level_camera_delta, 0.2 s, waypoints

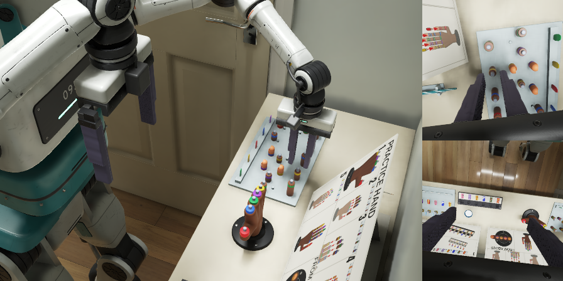R -134 617 617, 0 100 0, 40 0 92, 128. L 212 1013 954, -1 100 0, -92 -1 38, 27. Base. Camera 1094, 0 70 71, 100 1 0

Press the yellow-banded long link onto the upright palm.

R500500500 L500507501499501499500
